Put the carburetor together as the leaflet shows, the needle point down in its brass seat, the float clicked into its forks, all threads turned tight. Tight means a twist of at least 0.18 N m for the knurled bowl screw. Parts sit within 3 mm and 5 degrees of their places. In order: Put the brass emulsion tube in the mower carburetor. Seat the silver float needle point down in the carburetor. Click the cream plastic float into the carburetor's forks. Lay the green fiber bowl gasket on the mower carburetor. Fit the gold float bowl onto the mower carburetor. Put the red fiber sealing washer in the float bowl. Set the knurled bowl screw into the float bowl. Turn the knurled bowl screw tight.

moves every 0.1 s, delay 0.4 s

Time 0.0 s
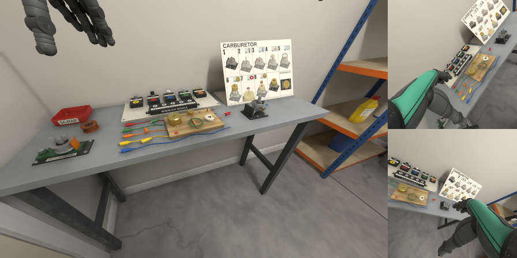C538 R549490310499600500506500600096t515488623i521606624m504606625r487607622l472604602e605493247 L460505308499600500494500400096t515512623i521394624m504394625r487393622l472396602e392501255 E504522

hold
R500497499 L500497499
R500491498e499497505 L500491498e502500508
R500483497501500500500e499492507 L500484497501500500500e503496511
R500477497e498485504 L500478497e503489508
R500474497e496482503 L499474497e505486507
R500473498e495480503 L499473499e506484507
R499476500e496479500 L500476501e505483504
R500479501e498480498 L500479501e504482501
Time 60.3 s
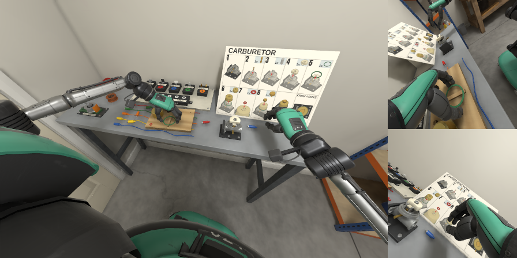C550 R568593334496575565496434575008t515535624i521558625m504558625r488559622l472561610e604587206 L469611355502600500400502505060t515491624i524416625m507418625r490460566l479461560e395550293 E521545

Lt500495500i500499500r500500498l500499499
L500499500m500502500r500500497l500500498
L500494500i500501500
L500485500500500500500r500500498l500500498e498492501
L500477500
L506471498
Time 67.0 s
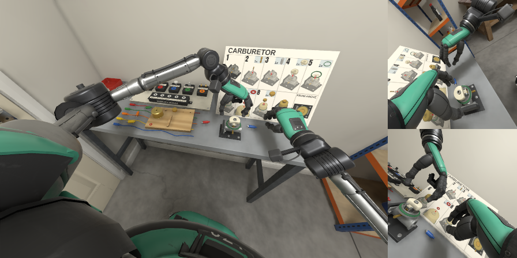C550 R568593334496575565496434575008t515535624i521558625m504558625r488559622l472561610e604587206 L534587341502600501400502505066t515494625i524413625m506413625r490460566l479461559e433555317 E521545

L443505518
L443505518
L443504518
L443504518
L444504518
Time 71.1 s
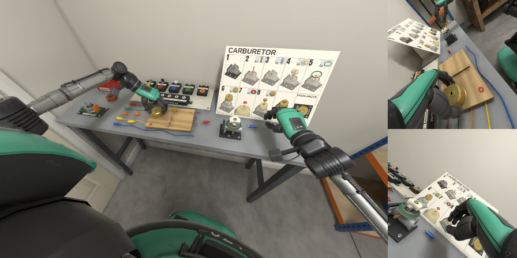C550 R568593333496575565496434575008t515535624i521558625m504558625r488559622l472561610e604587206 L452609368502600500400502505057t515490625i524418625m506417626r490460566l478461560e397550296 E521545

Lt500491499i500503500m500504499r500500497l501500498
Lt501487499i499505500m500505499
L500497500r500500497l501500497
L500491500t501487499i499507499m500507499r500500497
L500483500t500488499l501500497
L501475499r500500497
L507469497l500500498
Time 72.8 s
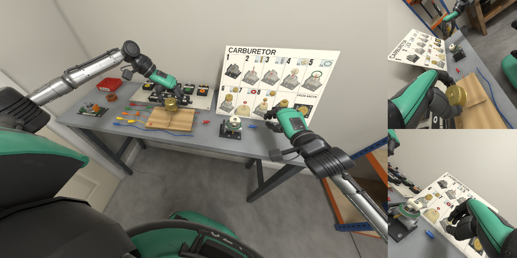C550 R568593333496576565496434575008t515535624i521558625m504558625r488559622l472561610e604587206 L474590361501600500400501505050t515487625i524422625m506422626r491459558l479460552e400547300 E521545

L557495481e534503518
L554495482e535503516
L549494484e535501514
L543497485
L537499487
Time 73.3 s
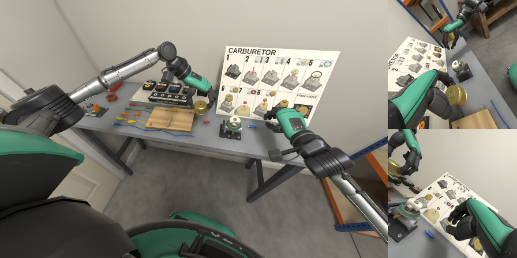C550 R568593333496576565496434575008t515535624i521558625m504558625r488559622l472561610e604587206 L509587349502600499400502505050t515487625i524422625m506422626r490458556l478458551e414552310 E521545

L529504490
L519511494
L510512497
L503508499
L500504499
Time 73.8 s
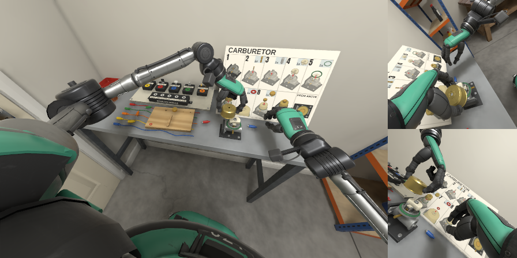C550 R568593333496576565496434575008t515535624i521558625m504558625r488559622l472561610e604587206 L534585341502600500400502505050t515487625i524422625m506422626r490458556l478458551e432553317 E521545

L500502500
L500501500
hold
hold
hold
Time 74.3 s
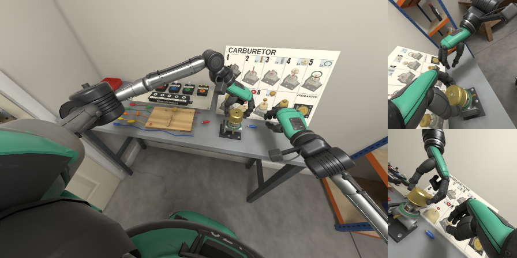C550 R568593333496576565496434575008t515535624i521558625m504558625r488559622l472561610e604587206 L540589339502600500400502505050t515487625i524422625m506422626r490458556l478458551e436555317 E521545

L501504500
L502508500
L502511500
L500512500
L499512500
L499511500
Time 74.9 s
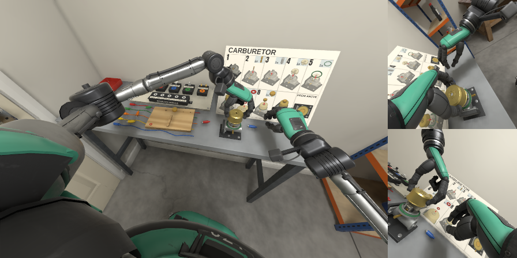C550 R568593333496575565496434575008t515535624i521558625m504558625r488559622l472561610e604587206 L540590339502600500400502505050t515487625i524422625m506422626r490458556l478458551e436555317 E521545

L500507500
L500503500
L500501500
hold
hold
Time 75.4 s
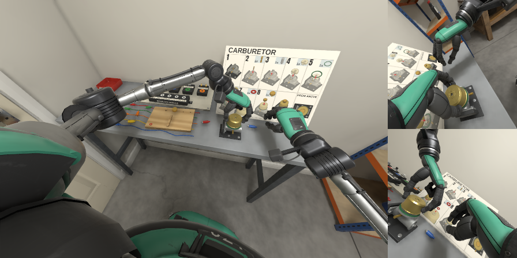C550 R568593333496575565496434575008t515535624i521558625m504558625r488559622l472561610e604587206 L540597339502600500400502505050t515487625i524422625m506422626r490458556l478458551e437558316 E521545

Lt500494500i500503500m500503500
Lt501500500i500500501m500501500
Lt500501500i500499500m500499500
Lt500501500i500498500m500498500
Lt500502500i500498499m500497500
Lt500502500i500497500m500497500
Lt500506500i500493500m500493500r500500503l500501503
Lt500504500i500493500r500501504
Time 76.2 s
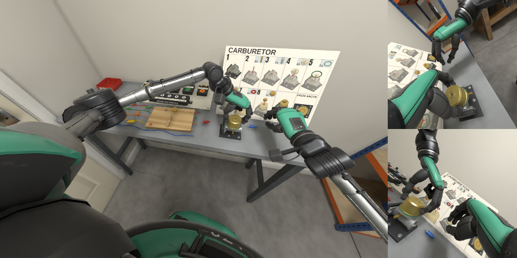C550 R568593333496575565496434575008t515535624i521558625m504558625r488559622l472561610e604587206 L540598340502600500400502505053t515489625i524421626m506421626r490458556l478458551e437558316 E521545

Lr500502508l501502506
Ll500501503
L500499500l500500503
Lr500500502l500500502
L500496500r500500502
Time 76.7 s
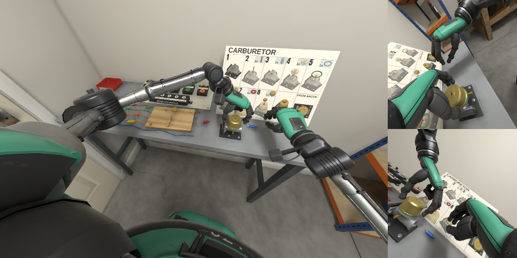C550 R568593333496575565496434575008t515535624i521558625m504558625r488559622l472561610e604587206 L540598340502600500400502505065t515494625i524414626m506414626r490458559l478459553e437558316 E521545

L500492500t500499500
L500486499l500500501
L500480499
L500477500e501488504
L500477500l501501501
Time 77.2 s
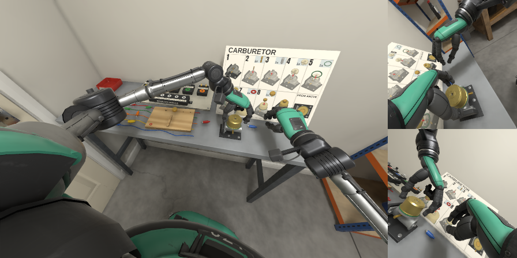C550 R568593333496575565496434575008t515535624i521558625m504558625r488559622l472561610e604587206 L540597340502600500400502505067t515494625i524413625m506413626r490460566l478460558e437558316 E521545

L500483500
hold
L500498500
hold
hold
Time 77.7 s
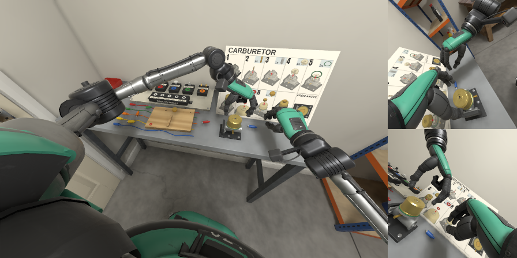C550 R568593333496575565496434575008t515535624i521558625m504558625r488559622l472561610e604587206 L540586340502600500400502505066t515494625i524413625m506413626r490460566l479461559e437554317 E521545

Lt500501500i500499500m500501499
Lt500505500i498494501m499512496
Lt500511500i495488500m498531482
Lt500515499i494486499m499537464
Lt500513498i493489497m501528460
Lt500508498i496494498m501513472
hold
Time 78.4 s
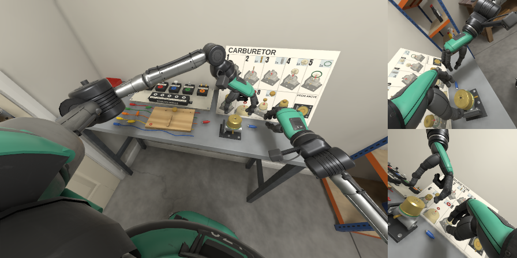C550 R568593333496575565496434575008t515535624i521558625m504558625r488559622l472561610e604587206 L540585340502600500400502505067t515495625i523410626m506416624r490460566l479461560e437553318 E521545

Lm500502493
Lm500500495
hold
L499500500t500492502i500508502
L492501501t500486502i500514502
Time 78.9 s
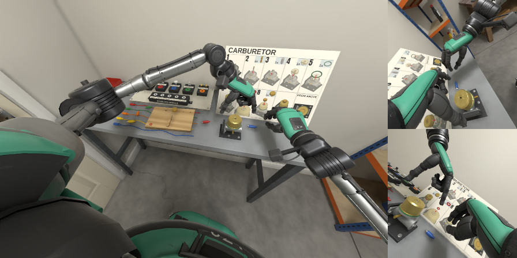C550 R568593333496575565496434575008t515535624i521558625m504558625r488559622l472561610e604587206 L540585340502600500400502505072t515512623i515394624m506457579r490460566l479461560e437553318 E521545

L482502502t500485500i499517497
L472503503t500488495i500512493
L464504504t500490489i500511486
L457505505500499500500t501489484i501511486
L450506506500498500500t501490487i501510490
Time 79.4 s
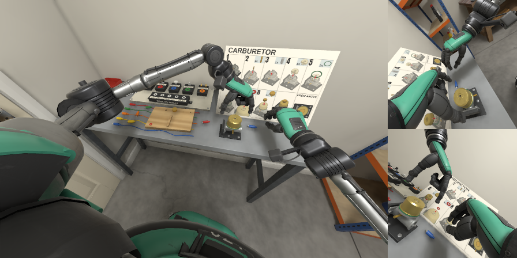C550 R568593333496575565496434575008t515535624i521558625m504558625r488559622l472561610e604587206 L538586340502600500400502505056t515502625i515405626m506456574r490460566l479461560e436553317 E521545

L444507507500497500500t501488492i501510496e455492479
L441507507499497500500t501490497i501509499e455489476
L440507507499496500500t501489499i501510500e457487473
L440507507500496500500t501492500i501505500
L440506508500496500500i500504500
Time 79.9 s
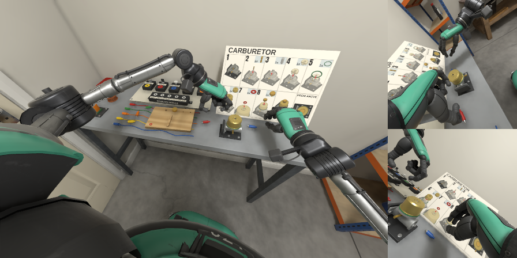C550 R568593333496575565496434575008t515535624i521558625m504558625r488559622l472561610e604587206 L516588343503600500400503503028t516484608i516425608m506456574r490460566l479461560e418554311 E521545

L441507508500496500500t500499500i500502500
L441508507500496500500
L443507507500496500500t500499500
L447506507499497501500t500500499i501503499
L453506506499498501500t500499500i500501500
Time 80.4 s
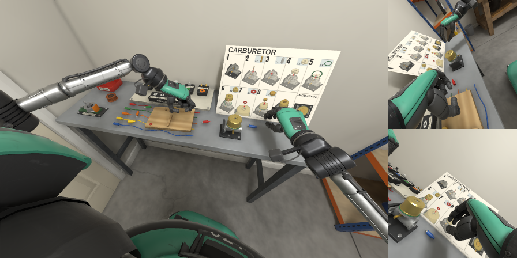C550 R568593333496575565496434575008t515535624i521558625m504558625r488559622l472561610e604587206 L483592346503600500400503495010t518471607i517435608m506456574r490460566l479461560e395546296 E521545

L460509505500498500500t500499499i500502499
L467511504500498500500t500499500i499500500
L478514502
L488516502
L495514501
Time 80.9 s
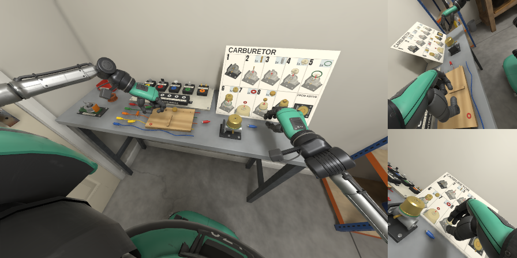C550 R568593333496575565496434575008t515535624i521558625m504558625r488559622l472561610e604587206 L457596350503600500401503490009t517470606i518437608m506457574r490460566l479461560e385536282 E521545

L499508500
L500503500
hold
L500500500
hold
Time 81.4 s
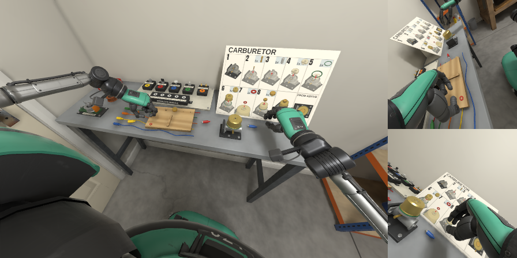C550 R568593333496576565496434575008t515535624i521558625m504558625r488559622l472561610e604587206 L447603351504600500401504488008t517469606i518437608m506457574r490460566l479461560e384534280 E521545

hold
L500507499
L500514499
L499519500
L499521501
L500519500
L500514500
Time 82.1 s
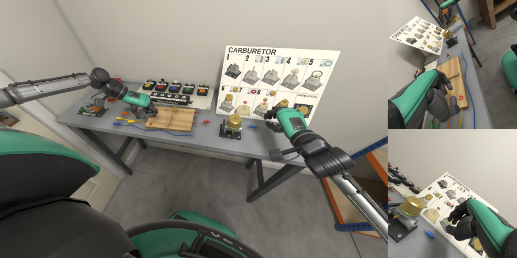C550 R568593333496575565496434575008t515535624i521558625m504558625r488559622l472561610e604587206 L447604351503600500401503488008t517469606i518437608m506457574r490460566l479461560e384535280 E521545

L500509500
L500505499
hold
L500501500
L500501500
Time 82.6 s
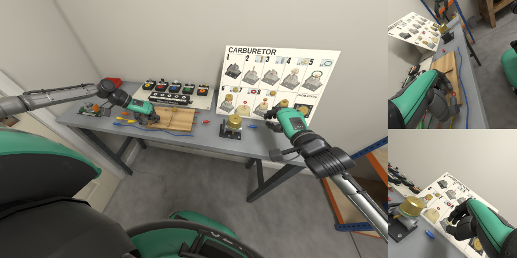C550 R568593333496576565496434575008t515535624i521558625m504558625r488559622l472561610e604587206 L447615351503600500401503488008t517469606i518437608m506457574r490460566l479461560e385538282 E521545

hold
hold
Lt500495500i501505500
hold
L501501500
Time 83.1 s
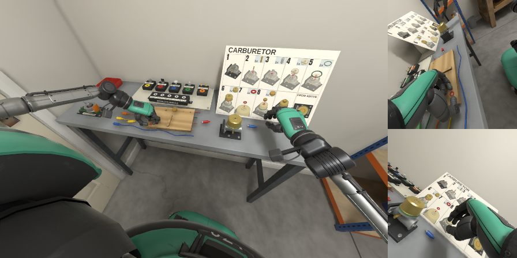C550 R568593333496575565496434575008t515535624i521558625m504558625r488559622l472561610e604587206 L447616351503600500401503488008t517469606i518437608m506457574r490460566l479461560e385538282 E521545

Li500505500
Lt500502500i500501500
Lt500500499i500502499m500500498r500499498l500500498
L500498500t501498498i501502498m500500497r500500497
L499492500t501496499i501503499m500500497r500500497l501500497
L500483500m500500497r500500497
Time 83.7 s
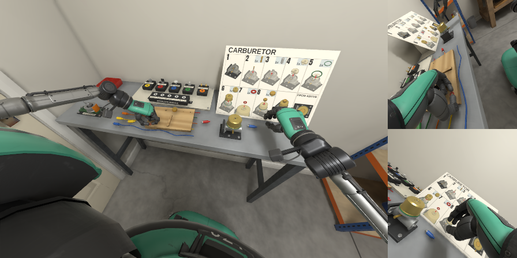C550 R568593333496575565496434575008t515535624i521558625m504558625r488559622l472561610e604587206 L447616351503600500401503488002t517466606i518442608m506457574r490460566l479461560e385538282 E521545

L502475500i500504499m500500497r500500497l501499498
L508469499m501500497r500500497l500500498
L518466498t500496498m501500497r500500497l500500498
L533471496
L548481494i501504498m500500497r500499498l500499498
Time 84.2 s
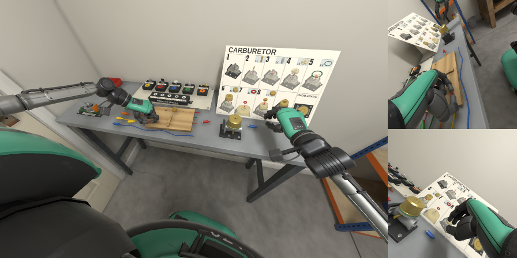C550 R568593333496576565496434575008t515535624i521558625m504558625r488559622l472561610e604587206 L447613351503600500401503488002t518466606i519442608m506456571r490460563l479461557e385537281 E521545

L558489493
L562492493e517520524
L563493492m500499499r499499499l500499499e522519528
L563493492e526519529
L563494492e531520530
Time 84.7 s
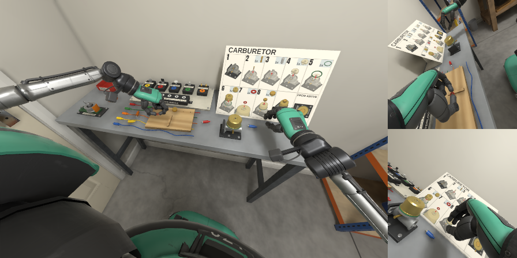C550 R568593333496575565496434575008t515535624i521558625m504558625r488559622l472561610e604587206 L463597349503600500401503488002t518466606i519442608m507456566r490460559l479460553e386537283 E521545

L562492492
L562493492
L561493492
L557494492
L552494493
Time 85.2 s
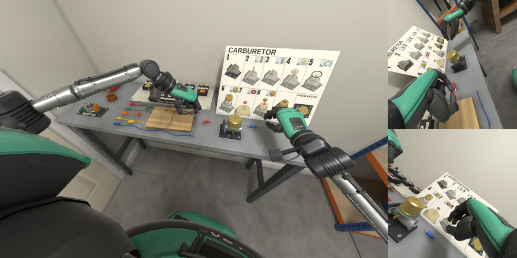C550 R568593333496575565496434575008t515535624i521558625m504558625r488559622l472561610e604587206 L497594345503600500401503488002t518466606i519442608m507455564r490459558l478459552e399548298 E521545

L546495494e538502516
L540498494e533500512
L531504496
L520510497
L510512498
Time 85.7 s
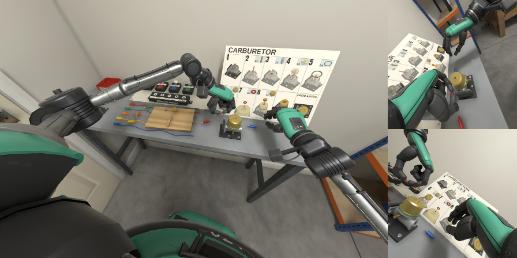C550 R568593333496576565496434575008t515535624i521558625m504558625r488559622l472561610e604587206 L528590341503600500401503488002t518466606i519442608m507455564r490459558l478459552e421555312 E521545

L504509500
L501505500
hold
hold
L499500500
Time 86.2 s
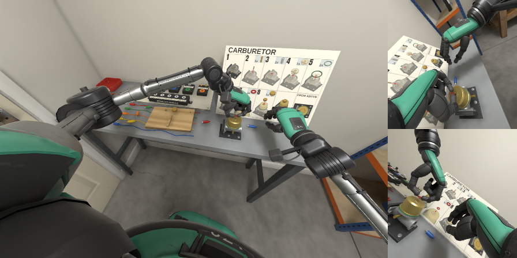C550 R568593333496575565496434575008t515535624i521558625m504558625r488559622l472561610e604587206 L540594340503600500401503488002t518466606i519442608m507455564r490459558l478459552e434557316 E521545

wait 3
L501500500
L501501500
L501502499
L500502500
L500502500
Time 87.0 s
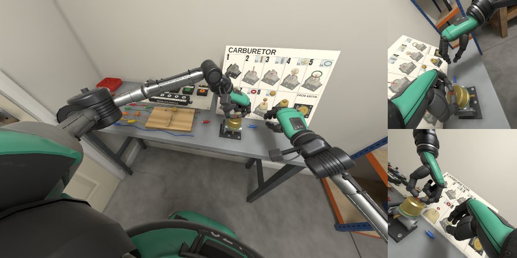C550 R568593333496575565496434575008t515535624i521558625m504558625r488559622l472561610e604587206 L540595340503600501401503488002t518466606i519442608m507455564r490459558l478459552e434558316 E521545

L500502500
hold
hold
Lt500497499
Lt500499500i500501500
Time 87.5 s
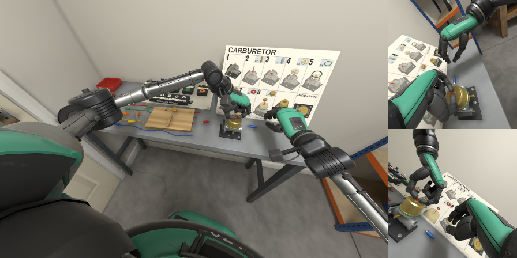C550 R568593333496575565496434575008t515535624i521558625m504558625r488559622l472561610e604587206 L540596340503600501401503488002t518466606i519442608m507455564r490459558l478459552e434558315 E521545

Lt500501500i500499500
Lt500502500i500498500
Lt500503500i500497500
Lt500503501i500497500
Lt500506501i499494500m500500502r500500501l500500501
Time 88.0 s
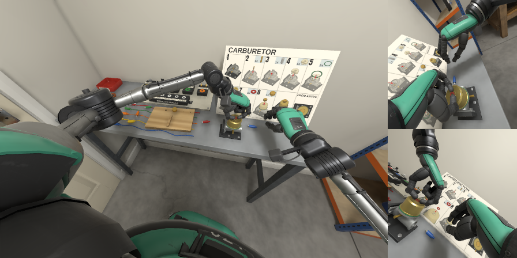C550 R568593333496575565496434575008t515535624i521558625m504558625r488559622l472561610e604587206 L540596340503600501401503488002t518466606i519442608m507455564r490459558l478459552e434558316 E521545

Lm500501505r500501504l500500503
Lt500505501m500500506
Lt500501500m500500506l501502505
Lt500499500m500500505r500500502l501502503
Lr500500502l501501503
